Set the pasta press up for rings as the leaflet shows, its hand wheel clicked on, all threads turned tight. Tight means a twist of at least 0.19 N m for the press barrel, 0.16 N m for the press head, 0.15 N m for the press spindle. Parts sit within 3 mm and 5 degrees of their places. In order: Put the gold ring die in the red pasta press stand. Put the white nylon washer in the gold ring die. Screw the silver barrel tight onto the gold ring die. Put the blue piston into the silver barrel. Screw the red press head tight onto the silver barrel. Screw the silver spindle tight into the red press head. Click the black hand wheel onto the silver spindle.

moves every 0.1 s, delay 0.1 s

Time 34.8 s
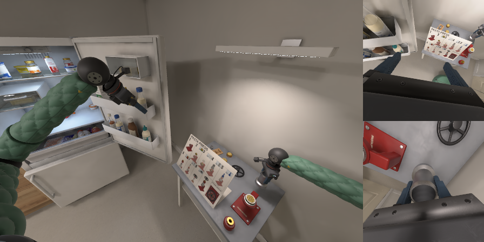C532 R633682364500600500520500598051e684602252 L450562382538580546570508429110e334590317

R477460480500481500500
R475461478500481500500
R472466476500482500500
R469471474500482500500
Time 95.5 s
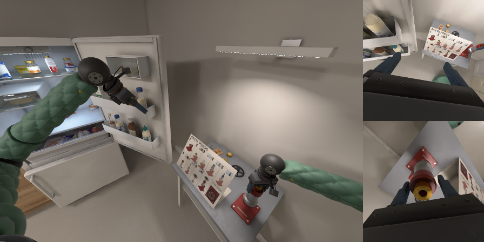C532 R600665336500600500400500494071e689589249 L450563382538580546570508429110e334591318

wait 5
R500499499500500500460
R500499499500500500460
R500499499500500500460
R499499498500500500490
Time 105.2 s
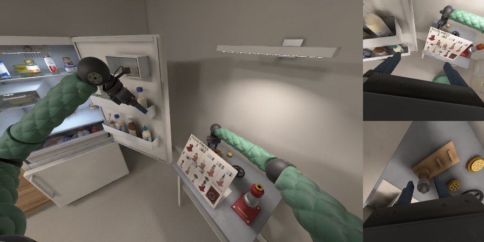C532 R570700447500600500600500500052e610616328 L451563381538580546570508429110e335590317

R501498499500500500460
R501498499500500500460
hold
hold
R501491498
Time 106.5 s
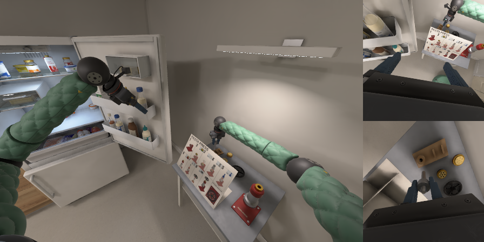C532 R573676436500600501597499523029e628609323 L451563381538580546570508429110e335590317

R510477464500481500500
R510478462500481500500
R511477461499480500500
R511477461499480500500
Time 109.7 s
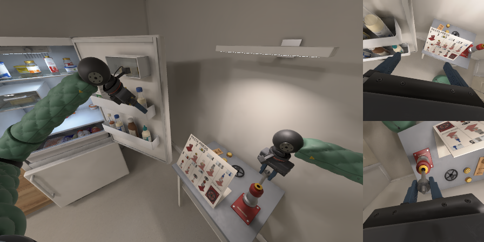C532 R600631336500600500450500586029e691578248 L450563382538581546570508429110e335591318

hold
hold
hold
R499499499
R499499499
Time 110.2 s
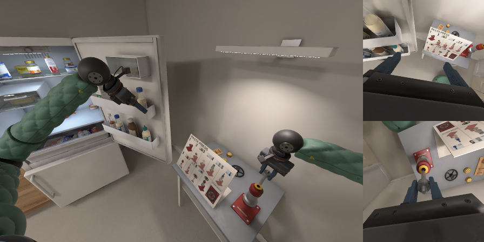C532 R600631337500600500450500587029e691578249 L450563382538580546570508429110e334591318

hold
R500499499
hold
hold
R499502498
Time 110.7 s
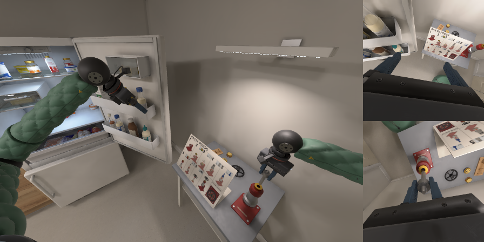C532 R600632337500600500450500587029e691579249 L450563382538580546570508429110e334591318

R497507497
R497508497e498502506
R499507498
R500505499
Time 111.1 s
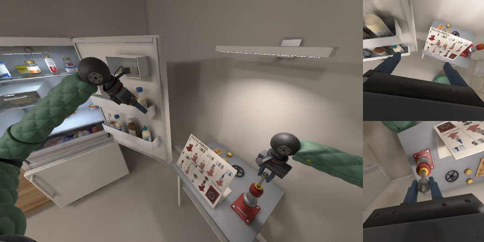C532 R599635336500600500450500587029e691579249 L450563382538581546570508429110e334591318

R500505499
R500502499
hold
hold
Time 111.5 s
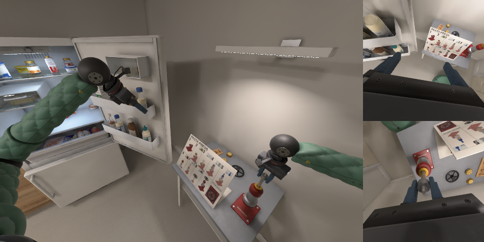C532 R599637336500600500450500587029e691579249 L450563382538580546570508429110e334591318

R499500499500522501500
R499500499500544501500
R499500499500555501500
R499500499500557501500
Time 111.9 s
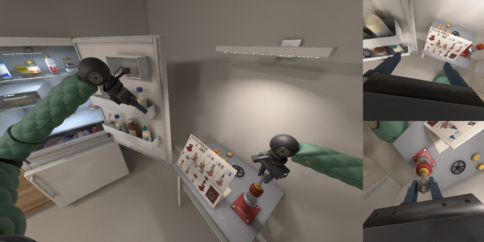C532 R599637336500600500488500599029e691580249 L450563382538581546570508429110e335591318

R499501499500556501500e498505504
R499501499500557501500
R499501499500557501500
R499501499500556501500
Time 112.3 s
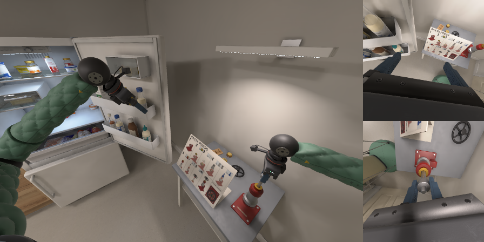C532 R600637337501600500563499578029e690582249 L450563382538580546570508429110e334591318

R499501498500556501500
R499501498500557501500e498505503
R499501498500557501500
R499501498500557501500
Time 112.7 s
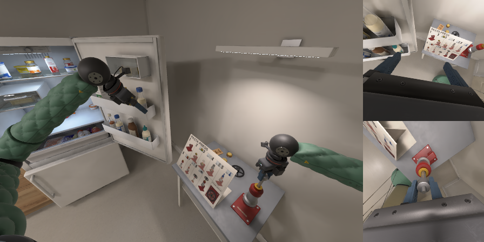C532 R600637337501600500600499498029e690584248 L450563382538581546570508429110e334591318

R499500498501556501500
R498500498501557501500
R498501498500557501500e498507503
R498501498500555501500
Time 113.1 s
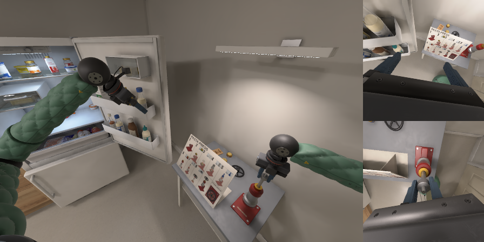C532 R600637337501600500575499434029e689586248 L450563382538581546570508429110e334591318

R498501498501556501500
R498501498501556501500e498506502
R498501498501557501500
R498500498501552501500
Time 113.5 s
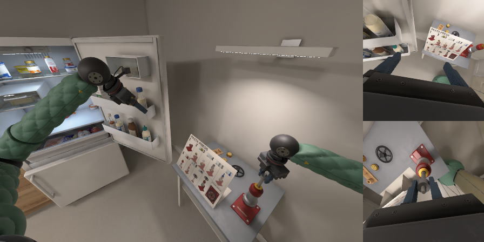C532 R600637336501600500506500400029e689587248 L450563382538580546570508429110e334591318

R498500498501535501500
hold
R498500499
hold
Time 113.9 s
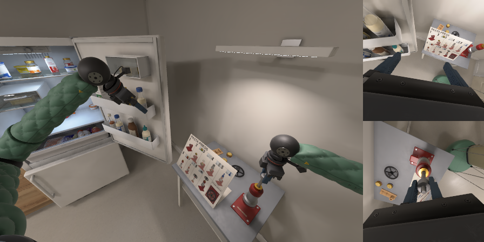C532 R600637336500600500466500406029e689589247 L450562382538580546570508429110e334591318

R498501499501500501513
hold
hold
hold
R499498499500497500500
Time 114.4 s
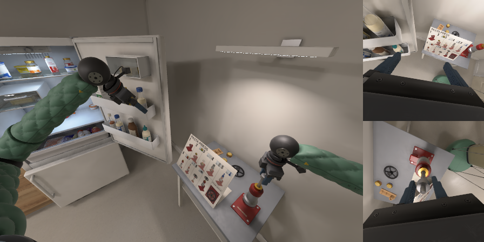C532 R600638336500600500466500406042e689589247 L450563382538580546570508429110e335591318

R500498499500478500500
R500499499500457500500
R500499498501446500500e500495504
R500499498501444500500
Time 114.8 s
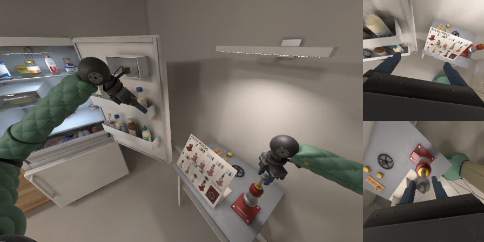C532 R600638336500600500505500400042e689589247 L450563382538580546570508429110e335591318

R500498499500444500500
R499499499500445500500
R500499499501443500500
R500499499501443500500e500495505
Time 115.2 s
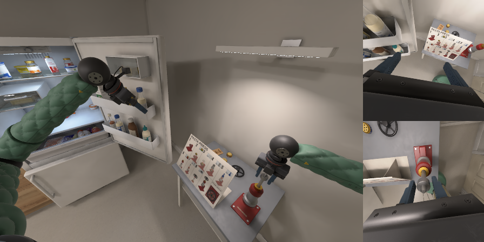C532 R600638336499600500576500435042e690587248 L450563382538580546570508429110e334591318

R500498499500443499500
R500498499500445499500
R500499499500444500500
R500499498500444500500
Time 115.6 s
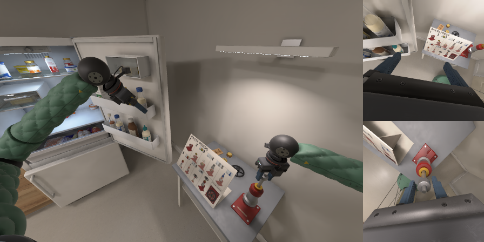C532 R600638336500600500599500511042e690584248 L450562382538580546570508429110e335591318

R500499498501444500500
R500499499501445500500e500496504
R500499499500445500500
R500498499500444500500
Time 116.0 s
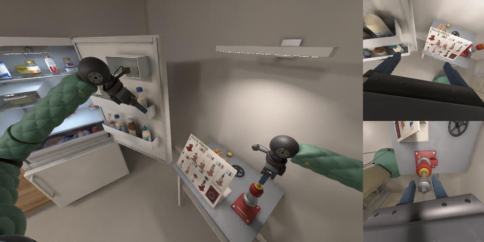C532 R600638336500600500553500585042e690582248 L450562382538580546570508429110e334591318

R500499499500444500500
R500499499500445500500e500496505
R500499499500445500500
R500498499500444500500
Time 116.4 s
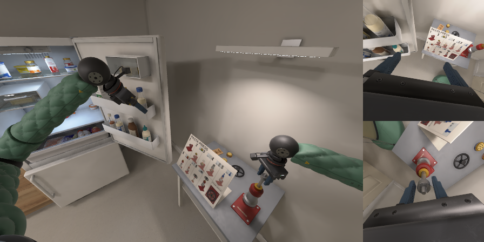C532 R599638336500600500485500599042e691581248 L450563382538581546570508429110e335591318

R500499498500443500500
R500499498501444500500
R500499499501444500500
R500498499500444500500e499496507
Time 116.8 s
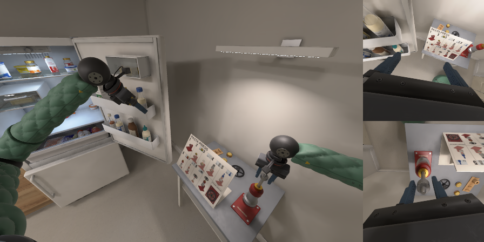C532 R600638336500600500418499557042e691580248 L450563382538580546570508429110e335591318

R500498499500444499500
R500499499500443499500
R499499499500444500500
R500499499500448500500
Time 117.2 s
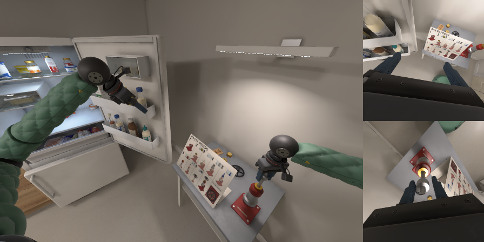C532 R600638336500600500402500480042e691578249 L450562382538580546570508429110e335591318

R500499499500466500500
hold
hold
hold
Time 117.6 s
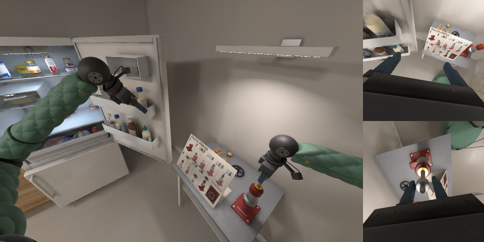C532 R599638336500600500418500443042e691577250 L450562382538580546570508429110e335591318

R500499498500500500460
R500499498500500500460
R500499499501500500460
R500498499501500500468
hold
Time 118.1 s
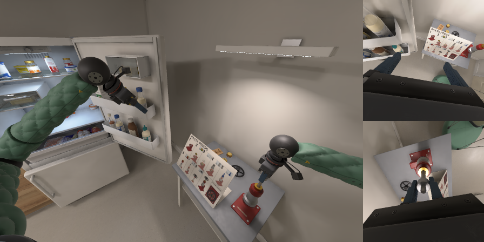C532 R600638336500600500418500443029e691577249 L450562382538581546570508429110e334591318

R499498498500500500500
R499499498500512500500e499499505
R499499498500534500500
R499499498500551500500
R499499498500556500500
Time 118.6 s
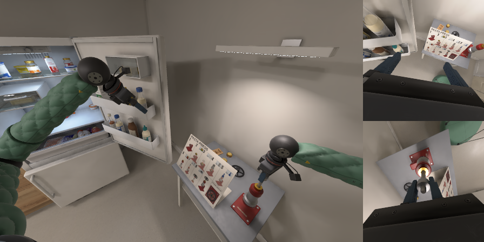C532 R600638336500600500408500462029e691577249 L450563382538580546570508429110e334591317

R498499498500558501500
R498499498500557501500
R498499498500557501500e498505504
R498499498500557501500
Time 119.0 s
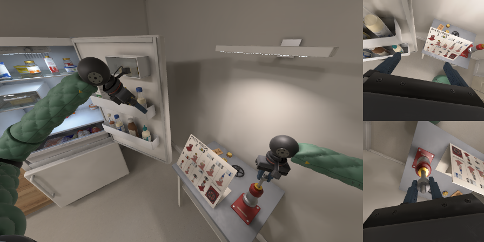C532 R600638336500600500409500541029e690579249 L450563382538581546570508429110e334590317

R498499498500557501500
R498499498500557501500e498505504
R498499498500557501500
R497499498500557501500
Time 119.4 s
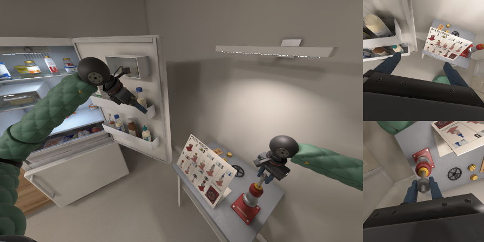C532 R600638336500600500467500594029e690580248 L450563382538581546570508429110e334590318

R497499498500557501500
R497499499500557501500
R497499499500557501500e498504505
R498499499500558501500
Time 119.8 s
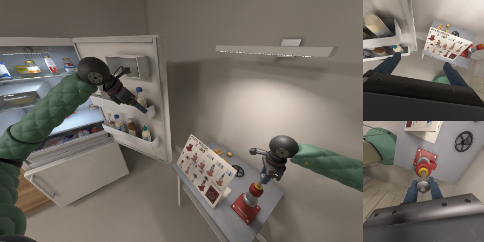C532 R600638336501600500545500589029e690583248 L450562382538581546570508429110e334590318

R498499499500557501500
R498499499501558501500
R498499499501557501500
R498499499500556501500
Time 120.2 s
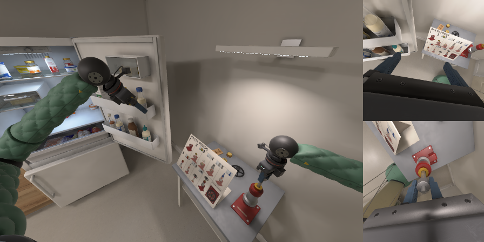C532 R600638336500600500596500527029e690584248 L450563382538581546570508429110e334591318

R498499499500558501500e498505504
R498499499500557501500
R498499499500558501500
R498499499500558501500
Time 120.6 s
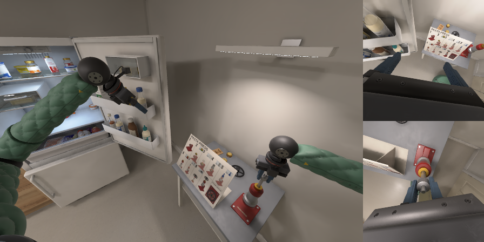C532 R600639336500600500586500449029e690586248 L450562382538581546570508429110e334591318

R499499499500557501500
R499499499500558501500e497506504
R499499499500557500500
R499499499500556500500
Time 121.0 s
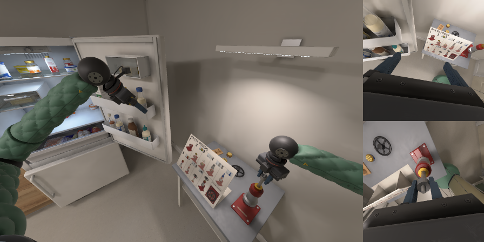C532 R600639336500600500521500402029e689588247 L450562382538581546570508429110e334591318

R499499499501544501500
R499499499500522500500
hold
hold
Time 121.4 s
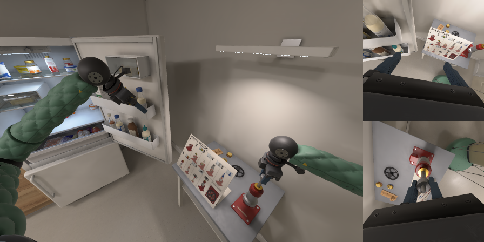C532 R600639336500600500462500408029e689590247 L450563382538581546570508429110e334591318

hold
R499498498500500500513
hold
hold
hold
